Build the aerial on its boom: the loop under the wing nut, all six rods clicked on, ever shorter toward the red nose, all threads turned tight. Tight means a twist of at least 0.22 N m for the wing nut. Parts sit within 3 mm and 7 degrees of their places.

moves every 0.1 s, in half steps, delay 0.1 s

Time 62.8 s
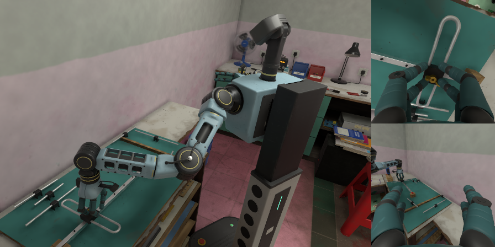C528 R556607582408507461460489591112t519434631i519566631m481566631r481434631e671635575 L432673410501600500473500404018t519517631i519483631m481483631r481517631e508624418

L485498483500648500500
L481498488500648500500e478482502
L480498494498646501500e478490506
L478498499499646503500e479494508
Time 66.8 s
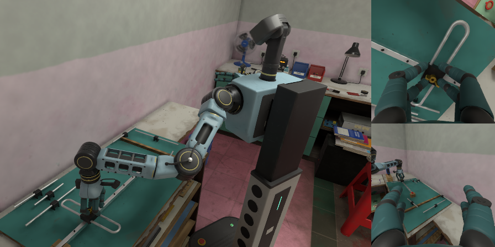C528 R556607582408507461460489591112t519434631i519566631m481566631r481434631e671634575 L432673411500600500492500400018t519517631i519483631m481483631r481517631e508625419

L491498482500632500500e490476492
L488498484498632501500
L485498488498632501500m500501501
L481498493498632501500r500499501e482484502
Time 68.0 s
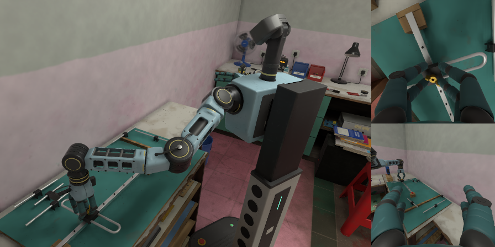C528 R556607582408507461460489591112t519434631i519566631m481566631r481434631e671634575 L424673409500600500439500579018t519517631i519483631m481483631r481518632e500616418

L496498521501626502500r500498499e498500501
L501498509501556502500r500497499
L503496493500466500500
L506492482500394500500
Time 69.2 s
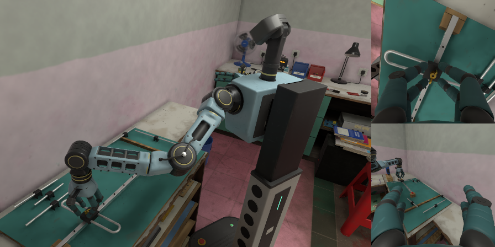C528 R556607582408507461460489591112t519434631i519566631m481566631r481434631e671634575 L428669407500600500400500499018t519517631i519483631m481483631r481517631e503622420

L522498512500352500500e518520503
L518500517500352500500e517510497
L514502519502354499500e512510500
L511506521502354499500e507508500
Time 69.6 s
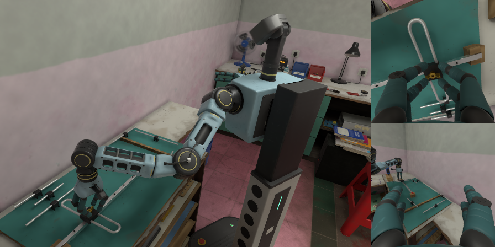C528 R556607582408507461460489591112t519434631i519566631m481566631r481434631e671634575 L431669408499600500438499421018t519517631i519483631m481483631r481517631e506626420

L506512522502356499500e506506501
L503516517500392500500e503504501
L502518508500444500500e503502501
L502514496500518500500
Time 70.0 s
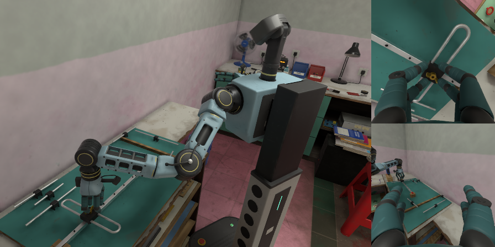C528 R556607582408507461460489591112t519434631i519566631m481566631r481434631e671634575 L432671412500600500517500401018t519517631i519483631m481483631r481517631e508627420

L502508487502584499500
L499502479502626499500e499474484
L495498477500642500500e496474486
L492498479501646502500m500501500e493474488
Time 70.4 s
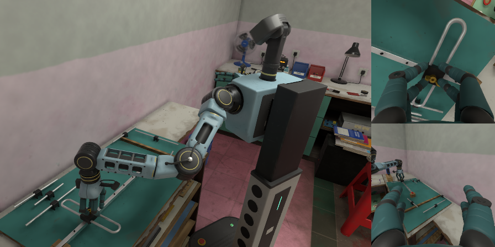C528 R556607582408507461460489591112t519434631i519566631m481566631r481434631e671634575 L432673411501600500484500401018t519517631i519483631m481483631r481517631e508624419

L487498482501648502500e488468488
L484498486500648500500e483468492
L482498490498648501500e480484503
L481498495499648503500r500499500e480488505
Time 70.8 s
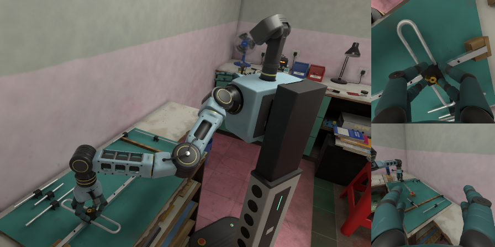C528 R556607582408507461460489591112t519434631i519566631m481566631r481434631e671635575 L430673407501600501413501450018t519517631i519483631m481482631r481517631e505619417

L479498501499648503500e482486504
L480498505501646502500m500502500e479490508
L480498510500646500500e479494511
L483498515500646500500
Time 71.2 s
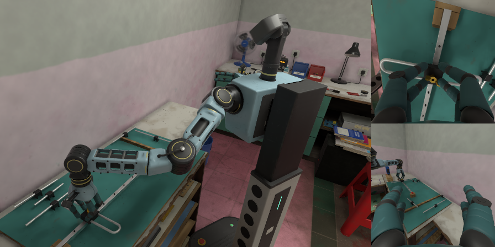C528 R556607582408507461460489591112t519434631i519566631m481566631r481434631e671634575 L426673407500600500407500536018t519517631i519483631m481483631r481518631e502617418

L487498517499648503500r500498500e489496505
L494498520501648502500e497500502
L496498521501644502500
L501498516500608500500
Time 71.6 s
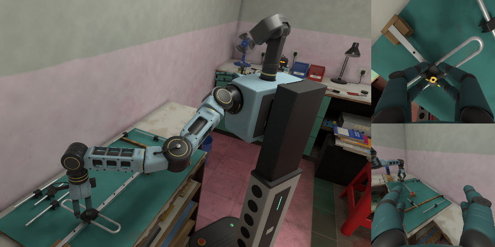C528 R556607582408507461460489591112t519434631i519566631m481566631r481434631e671634575 L423673410500600500470500595018t519517631i519483631m481483631r481518631e499616419

L501498509500560500500
L502498503r500497500
hold
Lr500497499
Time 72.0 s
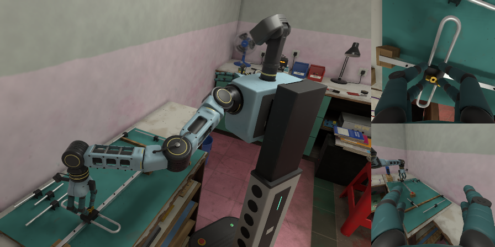C528 R556607582408507461460489591112t519434631i519566631m481566631r481434631e671635575 L423673412500600500517500598018t519517631i519483631m481483631r481518632e499615419

L502498499501496502500
L503498493500460500500
L505498485500412500500m500500499
L506494480500374500500e501516506
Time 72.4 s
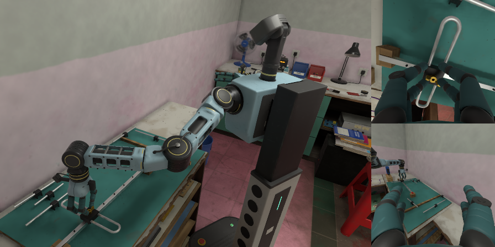C528 R556607582408507461460489591112t519434631i519566631m481566631r481434631e671635575 L423673412500600500511500599018t519517631i519483631m481483631r481517631e499615419

L510490478500358500500r500500499e507520507
L514484480498354501500m500499500r500501500e510522505
L518482484498352501500
L523484488500352500500
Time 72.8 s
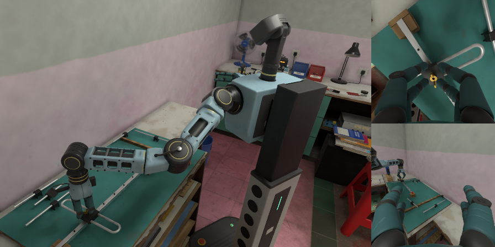C528 R556607582408507461460489591112t519434631i519566631m481566631r481434631e671634575 L424672408500600500436500577018t519517631i519483631m481484631r481515630e500618420

L524486493500354500500
L525490499499354498500r500501500e513530510
L525494503499352498500e513530510
L524496509499352498500e516524507
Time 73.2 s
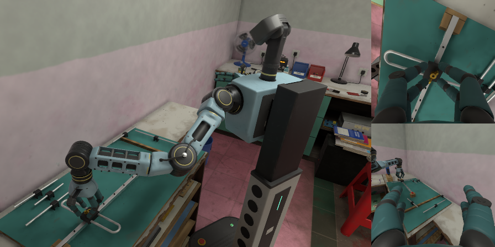C528 R556607582408507461460489591112t519434631i519566631m481566631r481434631e671634575 L428669407499600500400499499018t519517631i519483631m481483631r481516631e503623420

L523498511500352500500e518512496
L518500515500354500500e517506494
L514502519502354499500e512506497
L509506523502354499500e508504498
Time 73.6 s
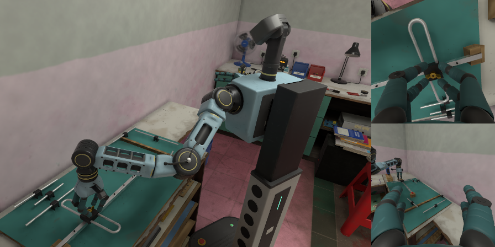C528 R556607582408507461460489591112t519434631i519566631m481566631r481434631e671634575 L432669408500600499438499421018t519517631i519483631m481483631r481517631e506626420

L505512523502356499500e505508504
L503516517500392500500e504506502
L502520508e503500498
L502514496500514500500
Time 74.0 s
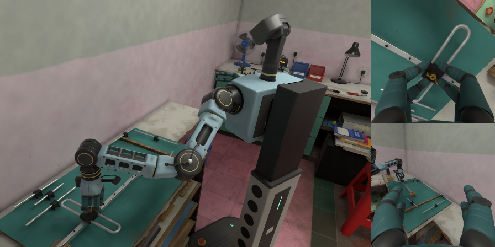C528 R556607582408507461460489591112t519434631i519566631m481566631r481434631e671634575 L432671412500600499517499401018t519517631i519483631m481483631r481517631e508627420

L503508486503574501500
L501502483503612501500e501478486
L497498480501628502500e497478488
L493498481500630500500
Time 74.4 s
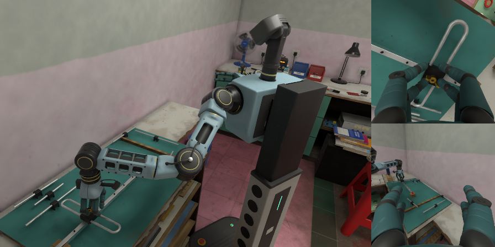C528 R556607582408507461460489591112t519434631i519566631m481566631r481434631e671635575 L433673411500600500489500401018t519517631i519483631m481483631r481517631e508624418

L491498482498632501500
L487498487500632500500
L485498488500630500500m500501500e484484501
L481498493501630502500r500500501e481492507
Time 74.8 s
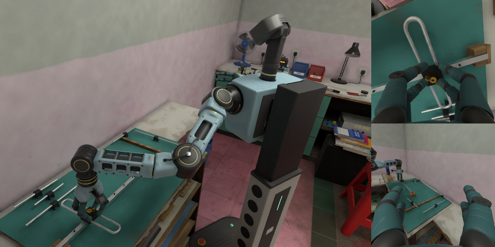C528 R556607582408507461460489591112t519434631i519566631m481566631r481434631e671635575 L431673408501600500421501438018t519517631i519483631m481483631r481517631e506619416

L482498497499630503500e482490504
L482498502499632503500r500499501e481494507
L483498503498632501500r500499500e482494509
L484498508500632500500e484492508
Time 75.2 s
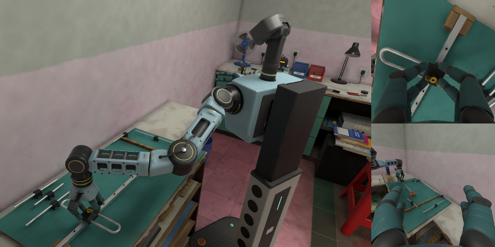C528 R556607582408507461460489591112t519434631i519566631m481566631r481434631e671634575 L427673407500600500401500513018t519517631i519483631m481483631r481518632e503617417

L486498511500630500500e486488504
L488498515501630502500e487498506
L492498517501630502500m500501501r500498499e493500504
L495498519501632502500e496498500
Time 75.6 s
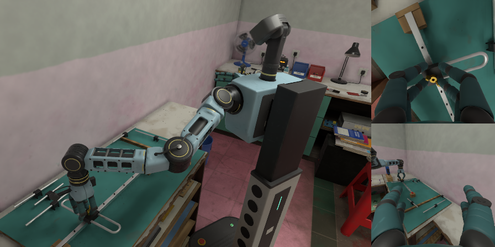C528 R556607582408507461460489591112t519434631i519566631m481566631r481434631e671635575 L424673409501600500439500580018t519517631i519483631m481483631r481517632e500616419

L498498520500626500500e500498500
L501498509500556500500e500512507
L503496493500464500500e499518510
L506492482501392502500m500501499
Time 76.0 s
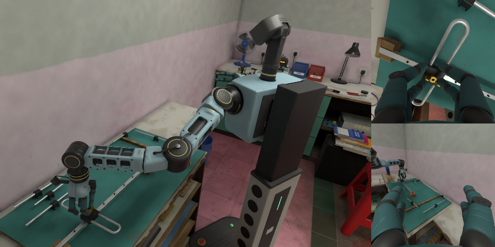C528 R556607582408507461460489591112t519434631i519566631m481566631r481434631e671635576 L423673412500600500503500600018t519517631i519483631m481483632r481517631e499617419

L510488478500362500500
L515486479500354500500m500500499r500501500
L518484484500354500500r500501500
L521484489498352501500m500499500
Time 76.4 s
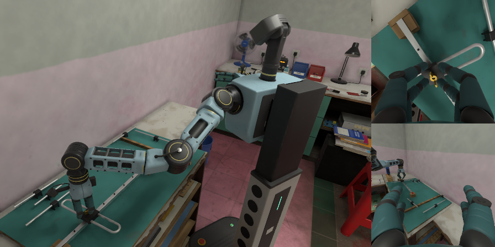C528 R556607582408507461460489591112t519434631i519566631m481566631r481434631e671635575 L424672408500600500437500577018t519517631i519483631m481484631r481516631e500619420

L524484493497352499500
L524490497499352498500
L524494501500354500500
L524498509500354500500e519518500
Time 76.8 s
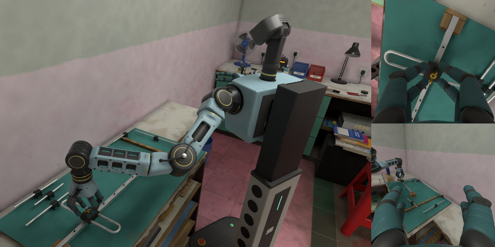C528 R556607582408507461460489591112t519434631i519566631m481566631r481434631e671635575 L428669407500600500400500499018t519517631i519483631m481483631r481517631e503623420

L523498511502354499500e520512497
L519500516502352499500e517504494
L514500519502352499500e513502494
L511506521502352499500e508510502
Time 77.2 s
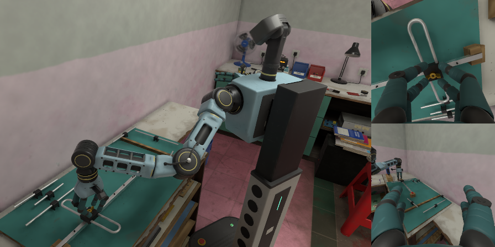C528 R556607582408507461460489591112t519434631i519566631m481566631r481434631e671634575 L431669408500600500438500422018t519517631i519483631m481483631r481517631e506626420

L506512522502356499500e506508501
L502518518500394500500e504506502
L501520509
L502514496500520500500
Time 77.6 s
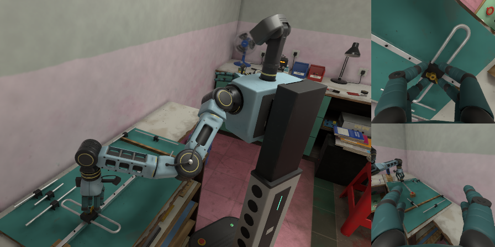C528 R556607582408507461460489591112t519434631i519566631m481566631r481434631e671635575 L432671412500600500516500401018t519517631i519483631m481483631r481517631e508627420

L503508486502584499500
L501502478500626500500
L495498477500642500500e496474486
L492498479500646500500e492476491
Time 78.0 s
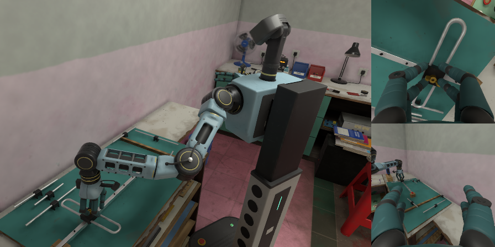C528 R556607582408507461460489591112t519434631i519566631m481566631r481434631e671635575 L432673411500600500484500401018t519517631i519483631m481483631r481517631e508624418

L487498482500646500500
L483498487501648502500
L482498490501648502500r500499500e481480500
L481498495501648502500m500501500e480488505
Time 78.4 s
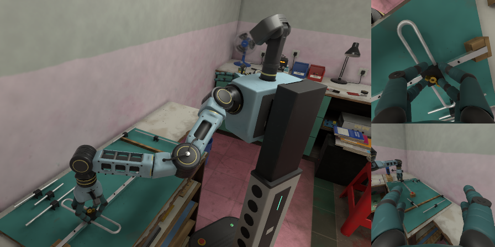C528 R556607582408507461460489591112t519434631i519566631m481566631r481434631e671635575 L430673407501600500413501450018t519517631i519483631m481483631r481517631e506619417

L479498501499648503500e478488506
L480498505498648501500e480494510
L480498510498646501500e482494509
L485498514501646502500e484492505
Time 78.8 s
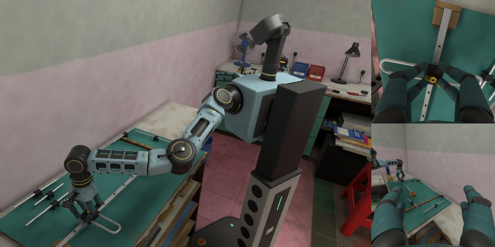C528 R556607582408507461460489591112t519434631i519566631m481566631r481434631e671634575 L426673407500600500407500537018t519517631i519483631m481483631r481518631e502617418

L487498517501648502500e490492504
L494498520501648502500m500501499r500498500e495500503
L498498523501644502500e498500501
L501498516500606500500
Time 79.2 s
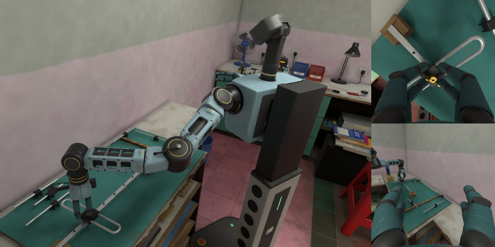C528 R556607582408507461460489591112t519434631i519566631m481566631r481434631e671634575 L423673410500600500470500595018t519517631i519483631m481483631r481518631e499616419

L501498509500560500500
Lm500501500
hold
Lr500497499
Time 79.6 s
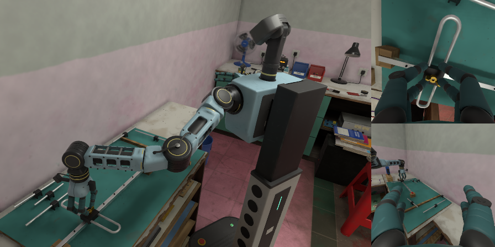C528 R556607582408507461460489591112t519434631i519566631m481566631r481434631e671634575 L423673412500600500518500598018t519517631i519483631m481483631r481518632e499616419

L502498499500496500500
L503496493500460500500
L505496485500412500500
L508492479500374500500r500498499
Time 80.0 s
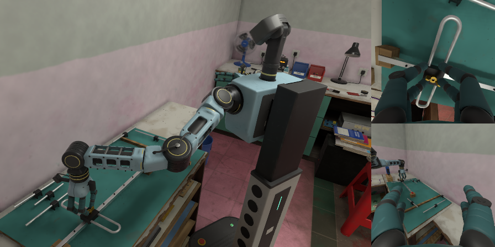C528 R556607582408507461460489591112t519434631i519566631m481566631r481434631e671634575 L423673412500600500512500599018t519517631i519483631m481483631r481517631e499616419

L510490478498358501500m500499500r500501500e508518505
L515486482498354501500e510524505
L518484484498352501500
L523484488500352500500
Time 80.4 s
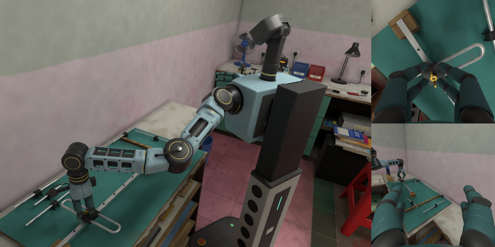C528 R556607582408507461460489591112t519434631i519566631m481566631r481434631e671635575 L424672408500600500437500578018t519517631i519483631m481483631r481516631e500618420

L524484493500352500500
L524490497500354500500e512530509
L524494501499354498500e516526507
L524498509501354497500e516524507
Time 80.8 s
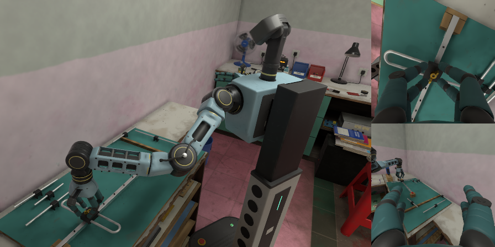C528 R556607582408507461460489591112t519434631i519566631m481566631r481434631e671634575 L428669407499600500400499499018t519517631i519483631m481483631r481516631e503623420

L522498512501352497500e518512498
L519500516500352500500e517508497
L516500518500352500500e515508498
L511506521500354500500e511506498
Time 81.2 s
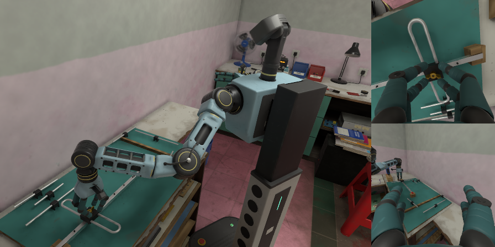C528 R556607582408507461460489591112t519434631i519566631m481566631r481434631e671634575 L432669409500600500438500421018t519517631i519483631m481483631r481516631e506626420

L505512523502356499500e504508502
L502516518502392499500e503504501
L501520509502444499500e503498498
L502514496500520500500
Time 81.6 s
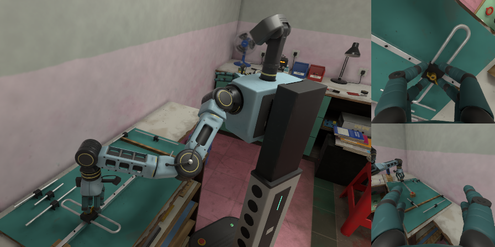C528 R556607582408507461460489591112t519434631i519566631m481566631r481434631e671635575 L433671412500600500516500401018t519517631i519483631m481483631r481516631e508627420

L502508485500584500500
L501502478501626502500e499476484
L496498479501642502500e497476488
L492498479501646502500m500501500e490472487
